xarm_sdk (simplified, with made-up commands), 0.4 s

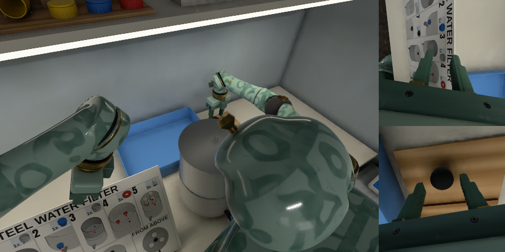R 593 -483 62, 0 0 -100, -13 -99 -1, 56. L 416 191 354, 26 33 -91, 88 -46 9, 28. Base. Camera 91 196 784, 51 -51 -69, -68 -73 3
right.set_servo_cartesian([593.5, -482.6, 62.1, -179.7, -0.2, -7.5])
right.set_gripper_position(431)
left.set_servo_cartesian([416.4, 191.4, 354.3, 174.5, -24.4, 64.8])
left.set_gripper_position(216)
base.move(0.0, 0.0, 0.0)

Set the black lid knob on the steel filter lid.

right.set_servo_cartesian([593.3, -482.5, 36.6, -179.7, -0.3, -7.6])
left.set_servo_cartesian([416.5, 191.6, 354.3, 174.5, -24.3, 64.8])
